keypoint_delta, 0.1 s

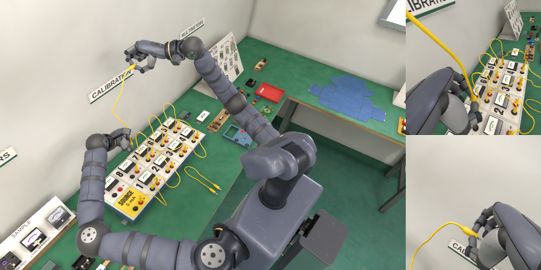R -189 560 813, -60 80 -6, -78 -57 26, 0, tips 18 36 106, 19 56 107, 6 45 62, -10 43 56, -22 42 51. L -209 897 744, 47 87 15, 24 4 -97, 1, tips 18 -34 107, 18 -56 109, 6 -45 63, -10 -41 57, -22 -41 51. Base. Camera 1178, 7 73 68, 100 -9 0

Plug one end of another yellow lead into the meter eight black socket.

R480541513513506489511509489t503517492i505481483m500500500r500500500l501500501 L487539508498500505501501496t502477485i505521484m500500500r500500500l500499499 B500500500
